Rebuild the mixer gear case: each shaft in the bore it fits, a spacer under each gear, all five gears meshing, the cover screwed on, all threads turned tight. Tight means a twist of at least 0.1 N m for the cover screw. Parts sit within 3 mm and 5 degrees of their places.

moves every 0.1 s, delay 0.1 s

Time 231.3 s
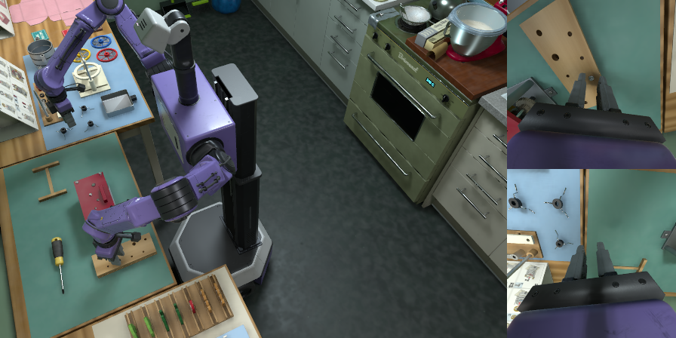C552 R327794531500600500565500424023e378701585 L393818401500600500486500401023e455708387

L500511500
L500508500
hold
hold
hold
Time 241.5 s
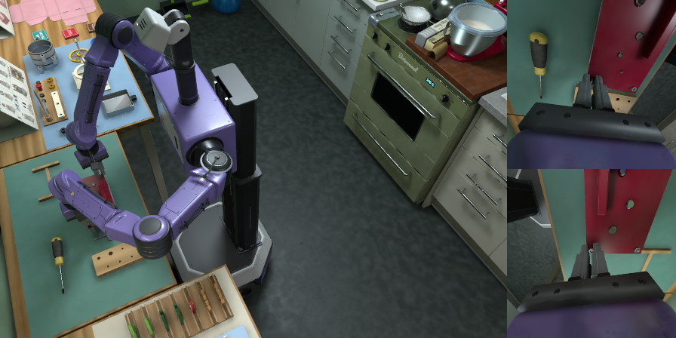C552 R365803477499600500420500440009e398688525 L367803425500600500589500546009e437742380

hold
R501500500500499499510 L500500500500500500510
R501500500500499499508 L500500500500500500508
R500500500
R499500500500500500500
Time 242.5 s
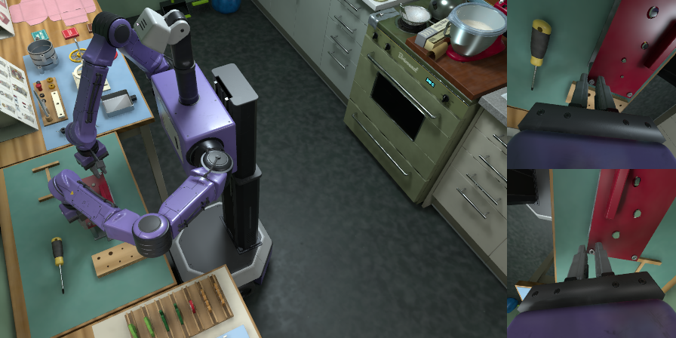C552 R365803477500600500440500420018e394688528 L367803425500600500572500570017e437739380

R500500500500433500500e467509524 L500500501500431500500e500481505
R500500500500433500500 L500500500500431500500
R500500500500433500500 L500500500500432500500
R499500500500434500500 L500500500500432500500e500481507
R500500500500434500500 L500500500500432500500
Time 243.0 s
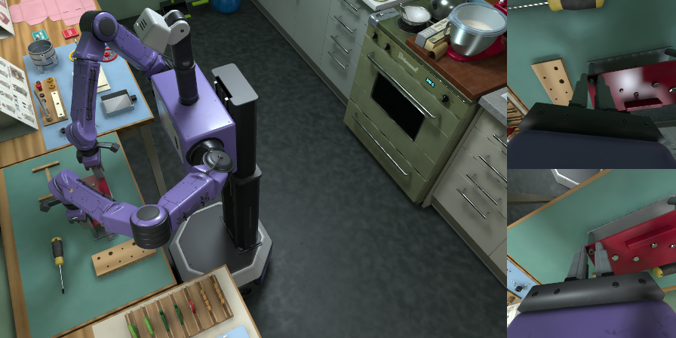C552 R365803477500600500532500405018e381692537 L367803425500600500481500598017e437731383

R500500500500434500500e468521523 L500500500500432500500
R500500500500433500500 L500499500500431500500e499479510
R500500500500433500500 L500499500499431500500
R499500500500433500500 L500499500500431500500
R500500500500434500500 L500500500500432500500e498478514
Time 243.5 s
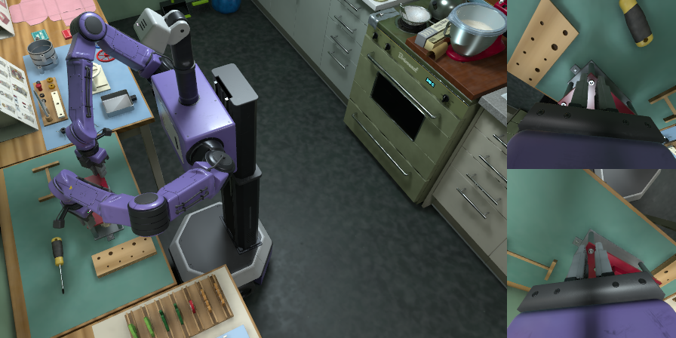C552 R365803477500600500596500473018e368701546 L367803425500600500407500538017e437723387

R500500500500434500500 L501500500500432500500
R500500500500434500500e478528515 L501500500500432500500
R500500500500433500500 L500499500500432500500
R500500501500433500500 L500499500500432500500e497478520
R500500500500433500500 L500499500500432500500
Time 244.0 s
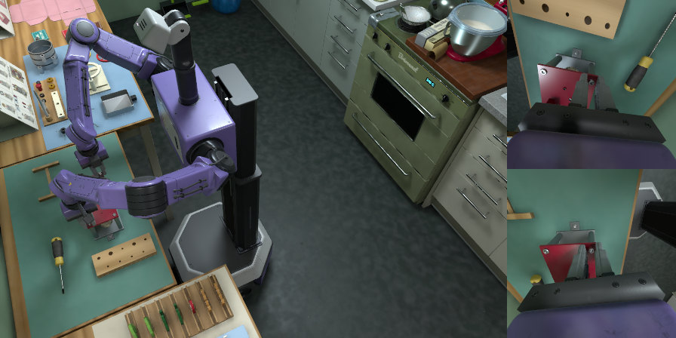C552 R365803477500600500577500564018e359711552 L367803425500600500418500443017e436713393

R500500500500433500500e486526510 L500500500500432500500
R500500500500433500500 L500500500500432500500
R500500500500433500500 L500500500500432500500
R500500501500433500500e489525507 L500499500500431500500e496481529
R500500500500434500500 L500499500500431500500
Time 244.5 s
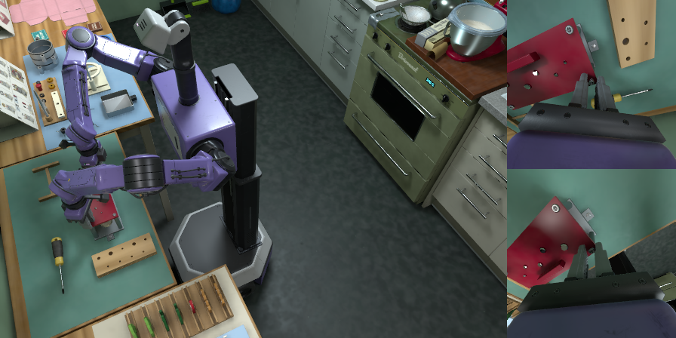C552 R365803477500600500490500600018e353722556 L367803425500600500502500400017e435703404

R500500500500434500500 L500499500500432500500
R500500500500433500500e492524505 L500500499500432500500
R500500500500433500500 L500500499500432500500
R500500500500445500500 L500500500500444500500
R500500500500466500500 L500499500500465500500
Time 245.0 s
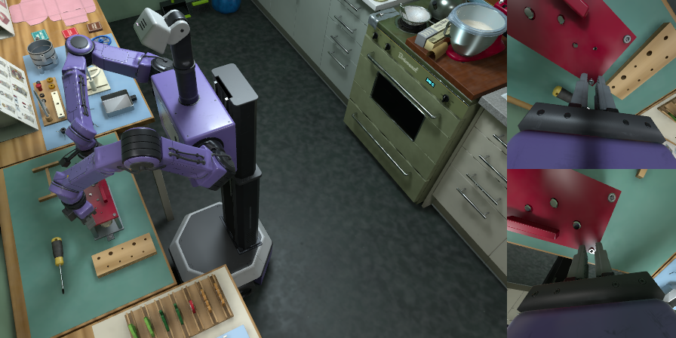C552 R365803477500600500412500548018e349732558 L367803425500600500585499447017e433697418

R500500500500485500500 L500499500
hold
hold
hold
R500500500500500499483 L500500500500500500482
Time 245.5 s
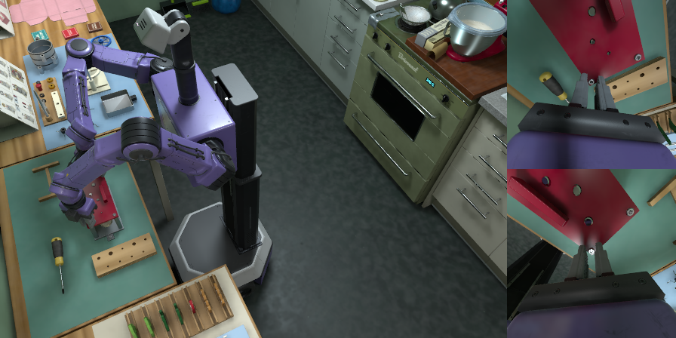C552 R365803477500600500402500520017e349734558 L367803425500600500597500476017e432695423

hold
R500500500
hold
R500500500500504500500 L500500500500504500500
R500500500500522500500e501495500 L500500500500522500500e503504485
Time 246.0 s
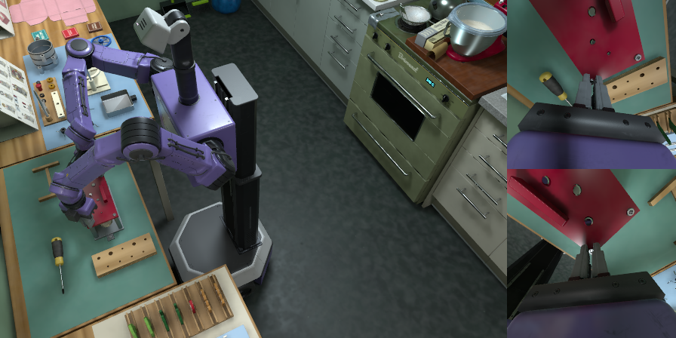C552 R365803477500600500402500520010e349734558 L367803425501600500597499476009e432695423

R500500500500543500500 L500500500500543500500
R500500500500559500500 L500500500500560500500
R500500500500565500500e507479497 L500500500501567500500
R500500500500566500500 L500500500501568500500
R500500500500567500500e508479495 L500500500501568500500e506519464
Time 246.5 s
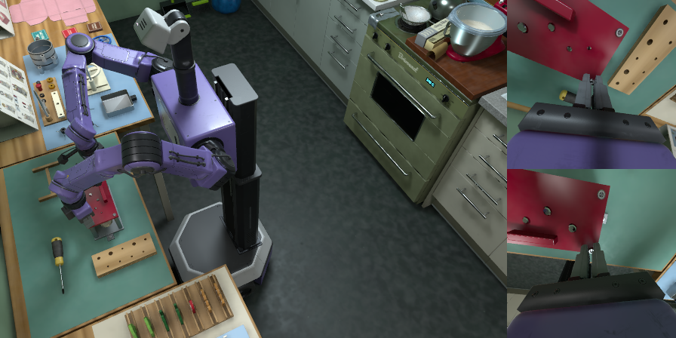C552 R365803477501600500436501576010e350729558 L367803425500600499560499420009e433698414

R500500500500567500500 L500500500501568500500
R500500500500567500500e510477493 L500500500500568500500
R500500500501567500500 L500500500500568500500
R500500500501567500500e512476491 L500500500500568500500e504524471
R500500500501567500500 L500500500501568500500
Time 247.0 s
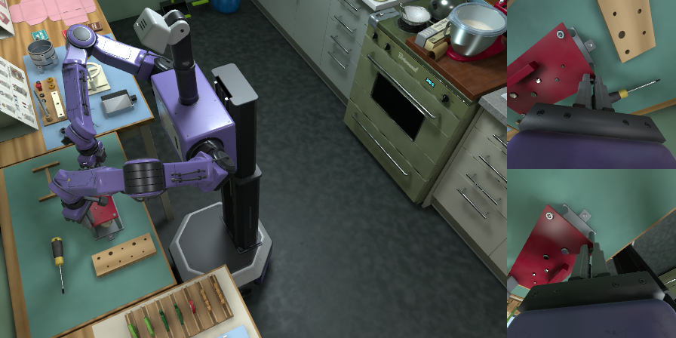C552 R365803477501600500527500596010e354719556 L367803425500600499466499406009e435706401

R500500500500567500500e515476490 L500500500501568500500
R500500500501567500500 L500500500500568500500
R500500500501567500500e518475487 L500500500500568500500
R500500500501567500500 L500500500500568500500
R500500500500567500500 L500500500500568500500e502525483
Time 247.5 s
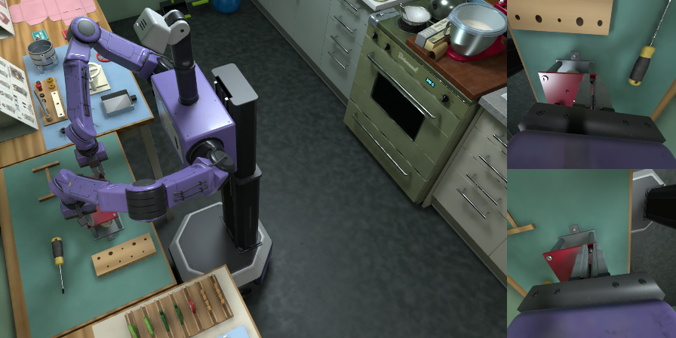C552 R365803477500600500595500532010e361708551 L367803425500600500403500477009e436716391

R500500500500567500500 L500500500500568500500
R500500500500566500500e526476482 L500500500500568500500
R501500500500566500500 L500500500500569500500
R500500500500567500500e528480480 L500500500500569500500e501523489
R501500500500567500500 L500500500500569500500
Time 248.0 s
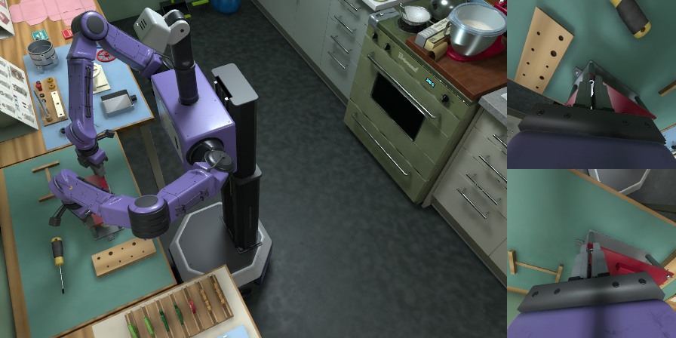C552 R365803477500600500580500440010e371698544 L367803425500600500428500569009e437725385

R501500500501567500500 L500500500500568500500
R501500500501567500500e531485477 L500500500500568500500e501521492
R501500500501567500500 L500500500500568500500
R501500500500567500500 L500500500501568500500
R501500500500566500500 L500500500501568500500e500521495
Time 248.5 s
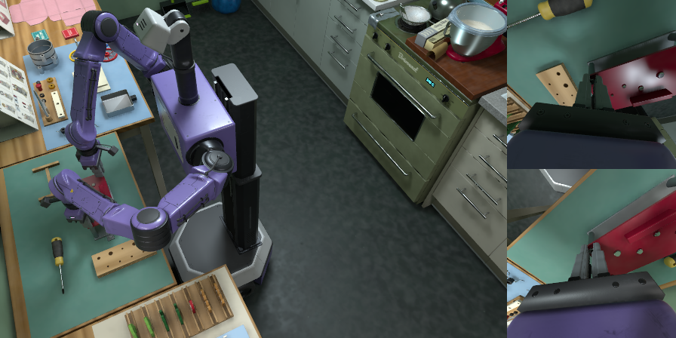C552 R365803477500600500495500400010e384691535 L367803425500600500518500598009e437734382

R501500500500566500500 L500500500500568500500
R501500500501563500500e528496480 L500500500500565500500
R500500500501545500500 L500500500500547500500
hold
R500500500500508500500
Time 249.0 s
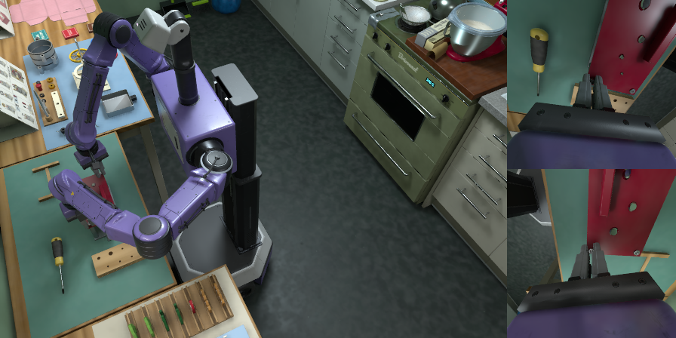C552 R365803477500600500421500439010e396688526 L367803425500600500588500548009e437742380

hold
hold
hold
R501500500500499500510 L500500500500500500510
R501500500500499500507 L500500500500500500508
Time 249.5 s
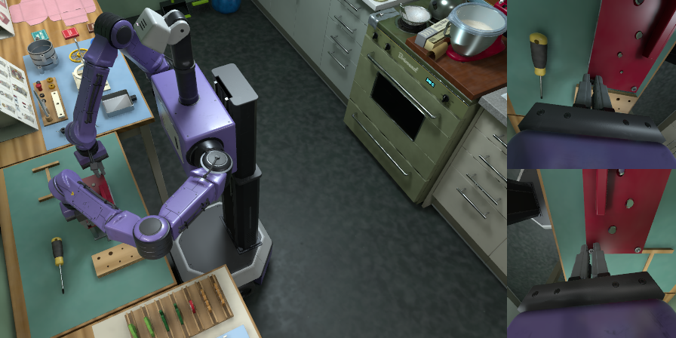C552 R365803477500600500419500441010e397688526 L367803425500600500588500547009e437742380

hold
R500500500
R500500500500489500500 L500500500500488500500
R500500500500468500500 L500500500500467500500e500493501
R500500500500448500500 L500500500500447500500
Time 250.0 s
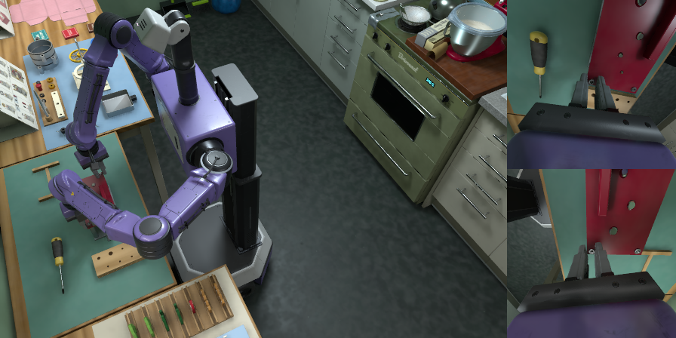C552 R365803477500600500423500436017e396688526 L367803425500600500585500552017e437742380

R500500500500437500500 L500500501500436500500
R499500501500434500500e469508522 L500500501500433500500e500482504
R500500500500433500500 L500500501500432500500
R500500500500433500500 L500500500500432500500
R500500500500433500500e467514523 L500499500500432500500e500481506
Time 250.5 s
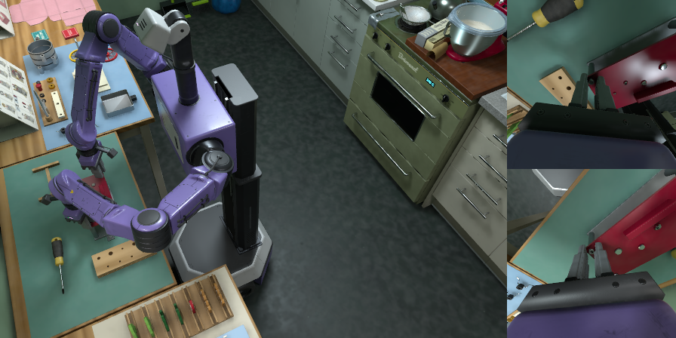C552 R365804477500600500503500400017e385690534 L367804425500600500511500599017e437735381

R500500500500433500500 L500499500500431500500
R500500500499434500500 L500500500500431500500
R500500500499434500500e470521522 L500500500500432500500e499480509
R500500500500434500500 L500500500500432500500
R500500500500433500500 L500499500500432500500e499481510
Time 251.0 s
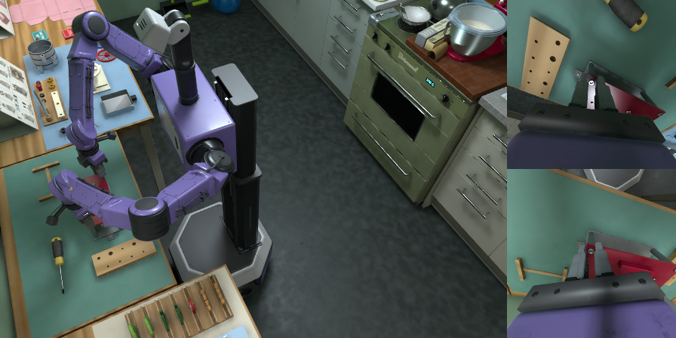C552 R365803477500600500584500446017e372697543 L367804425500600500423500564017e437726385

R499500500500433500500 L500500500500432500500
R499500500500433500500e475527517 L501500499500432500500
R500500500500433500500 L501500500500432500500
R500500500500433500500 L501499500500431500500e498477517
R500500500500433500500 L500499500500431500500
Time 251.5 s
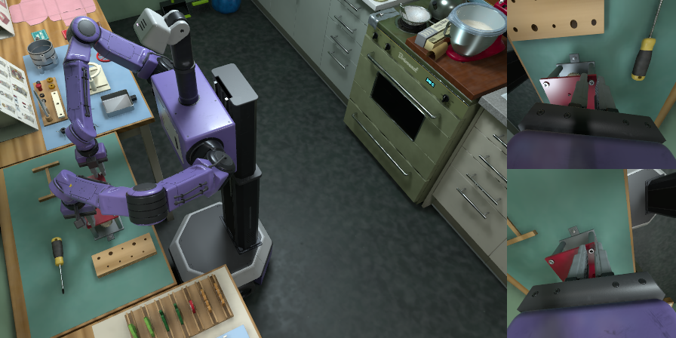C552 R365803477500600500587500549017e360710551 L367804425500600500408500461017e437715391

R500500500500433500500e482527513 L500500500500431499500
R500500500499433500500 L500500500500432499500
R500500500499434500500 L500500500500432500500e496478524
R500500501500434500500 L500499500500432500500
R500500500500433501500e489525507 L500499500500432500500
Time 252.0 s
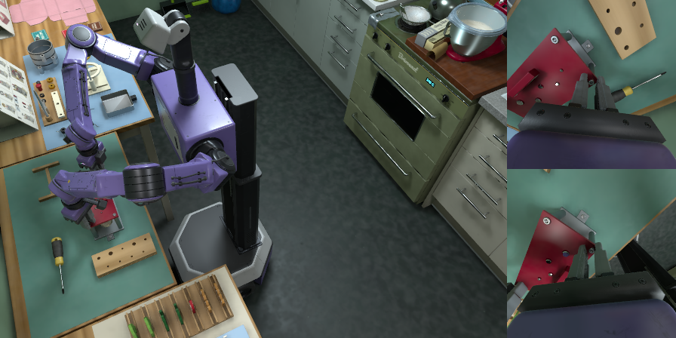C552 R365803477501600500519500598017e354719555 L367804425500600500473500404017e435708399

R501500500500433500500 L500499500500432500500
R500500500500433500500 L500500500500432500500
R500500500500433500500e492524505 L500500500500432500500e496483532
R500500500500433500500 L500500500500432500500
R500500500500433500500 L500499500500432500500
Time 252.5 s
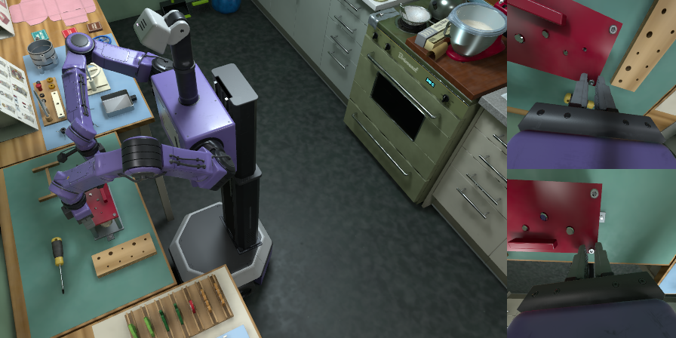C552 R365803477500600500429500571017e350728557 L367804425500600500566500425017e434699412

R500500500500445500500e495519503 L500499499500443500500e496490527
R500500500499465500500 L500499499500464500500
hold
L500500500
hold
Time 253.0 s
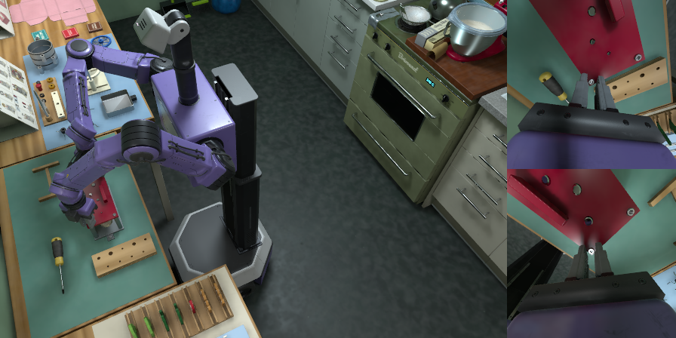C552 R365803477500600500402500519017e348735559 L367803425500600500597500476017e432696422

hold
R500500500500500500483 L500500501500501500483
hold
hold
hold
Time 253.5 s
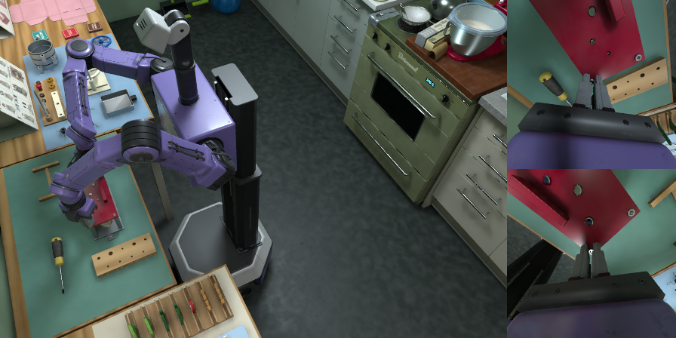C552 R365803477500600500402500519010e348736559 L367803425500600500597500476009e432696422

R500500500500504500500 L500500500500504500500
R500500500500522500500 L500500500500522500500
R500500500500543500500 L500500500500543500500
R500500500500559500500e505481497 L500500500500560500500e505511468
R500500500500565500500 L501500500500566500500
R500500500500567500500 L501500500501568500500
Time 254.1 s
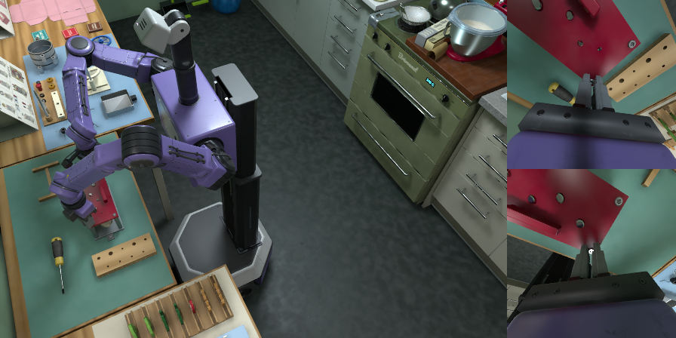C552 R365803477500600500416500554010e349731558 L367803425500600500581500441009e433697417

R500500500500567500500e508477495 L501500500501568500500e505519465
R500500500500567500500 L501500500500569500500
R500500500500567500500 L501500500500568500500e504523468
R500500500500567500500 L501500500500568500500
R500500500500567500500e512477492 L501500500500568499500
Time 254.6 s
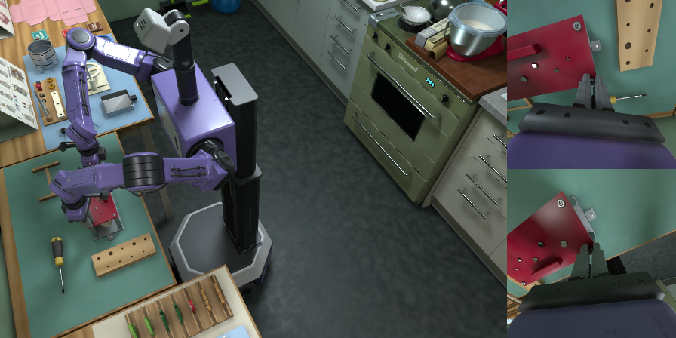C552 R365804477500600500497500600010e353722556 L367803425500600500495500400009e435704403

R500500500500567500500 L501500500500568499500
R500500500500567500500 L501500500500568500500e503525477
R501500500500567500500 L500500500500568500500
R501500500500567500500e518475488 L500500500500569500500
R501500500500567500500 L500500499500569500500
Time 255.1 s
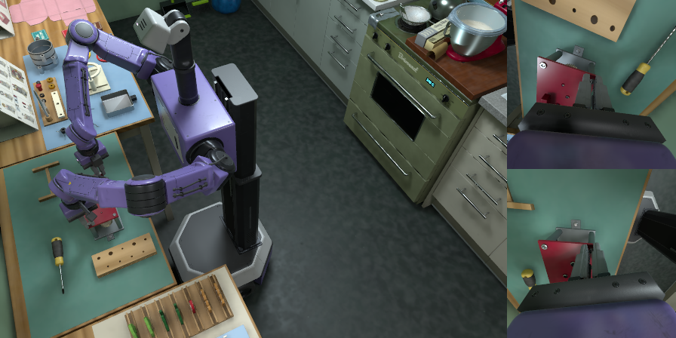C552 R365804477500600500581500559010e359711552 L367803425500600500414500449009e436714392

R501500500500567500500 L500500499500568500500e502525483
R501500500500567500500 L500500499500568500500
R501500500500567499500e524477483 L500500499500568500500
R501500500500567499500 L500500499500568500500
R500500500500567499500 L500500499500568500500e501523490
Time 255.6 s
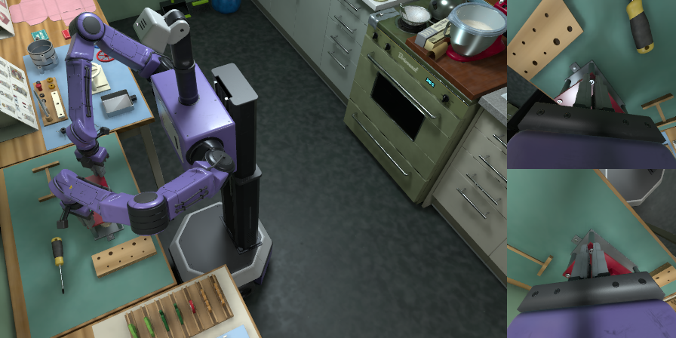C552 R365804477500600500590500457010e370698545 L367803425500600500415500553009e437726385

R500500500500567500500 L500500499500569500500
R500500500501567500500e530483479 L500500499500569500500
R500500500501567500500 L500500500500568500500
R500500500500567500500 L500500500500568500500e501521493
R500500500500567500500 L500500500500568500500
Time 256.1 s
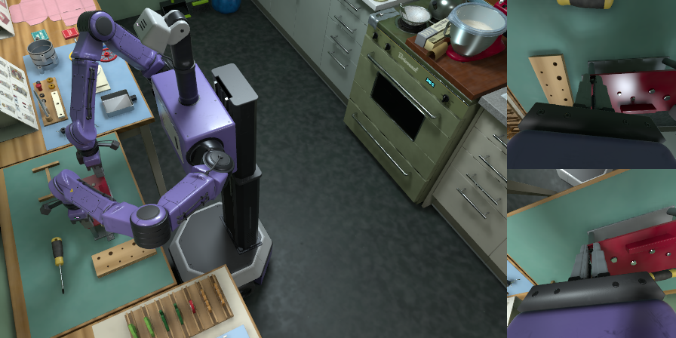C552 R365804477500600500525500403010e380692538 L367803425500600500488500599009e437733382

R500500500500567500500 L500500500500569500500
R500500500501567500500e531493477 L500500500500569500500e500520496
R500500500501563501500 L500501500500565500500
R500500500501545501500 L500500500501546500500
L500500500501525500500
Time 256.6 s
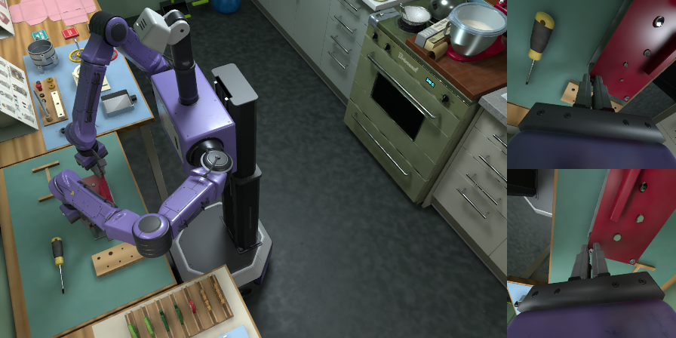C552 R365804477501600500434500425010e393688528 L367804425500600500577500564009e437741380

R500500500500508500500
hold
hold
hold
R500500500500499500510 L500500500500500500510
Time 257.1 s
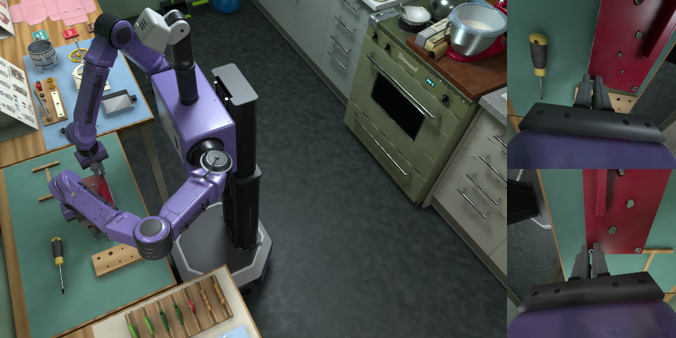C552 R365804477500600500419500441010e396688526 L367804425500600500589500546009e438743380

R500500500500499500507 L500500500500500500508
hold
R501500500500500500500
R501500500500489500500 L500500501500488500500
R501500500500468500500 L500500501500467500500
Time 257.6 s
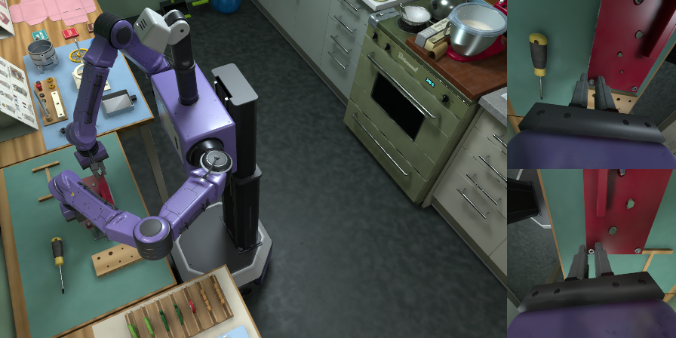C552 R365804477500600500420500440017e396688526 L367804425500600500589500546017e438743380

R500500500500448500500e474504518 L500500500500447500500e499487503
R499500500500437500500 L500500500500436500500
R499500501500434500500 L500500500500433500500
R499500500500434500500 L500500501500432500500e499482505
R500499500500434500500 L500499500500432500500
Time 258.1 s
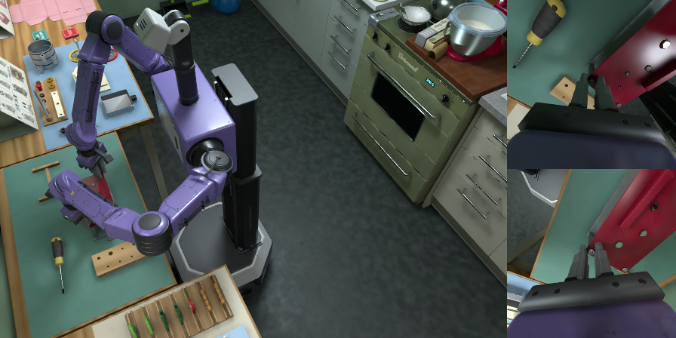C552 R365804477500600500474500403017e387690532 L367804425500600500540500592017e438737381

R500500500500433500500e466515524 L500499500500432500500
R500500500500433500500 L500499500500432500500
R500500500500433500500 L500500500500432500500e499481508
R500500500500434500500 L500500500500432499500
R500500500500434500500e471523520 L500500500500432499500e498481509
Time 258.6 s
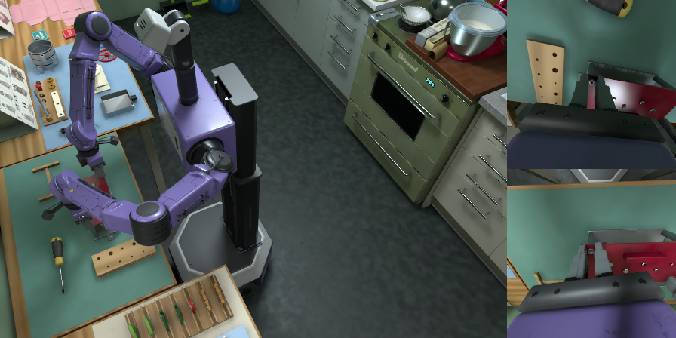C552 R365804477500600500565500424017e374696542 L367804425499600500446500584017e437729384

R500500500500434500500 L500500500500432500500
R500500500500433500500 L500500500500432500500
R500500500500433500500e476527516 L500500500500432500500e499478513
R500500500500433500500 L500499500500432500500
R500500500500434500500 L501499500500432500500e498479516
